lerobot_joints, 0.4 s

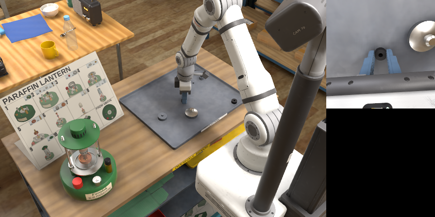R joints 9 41 116 0 25 -59, 524 -77 22, -1 0 -100, -77 64 1, 24. Torso joints 559. Base. Camera -321 721 1074, 56 -45 -69, -63 -78 0
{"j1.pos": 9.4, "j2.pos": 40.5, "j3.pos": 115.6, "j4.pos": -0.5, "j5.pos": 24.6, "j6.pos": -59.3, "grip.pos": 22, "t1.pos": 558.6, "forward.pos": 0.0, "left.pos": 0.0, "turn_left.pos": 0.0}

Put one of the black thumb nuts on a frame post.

{"j1.pos": 9.1, "j2.pos": 37.7, "j3.pos": 116.1, "j4.pos": -0.4, "j5.pos": 26.9, "j6.pos": -59.1, "grip.pos": 0, "t1.pos": 558.6, "forward.pos": 0.1, "left.pos": 0.0, "turn_left.pos": 0.0}
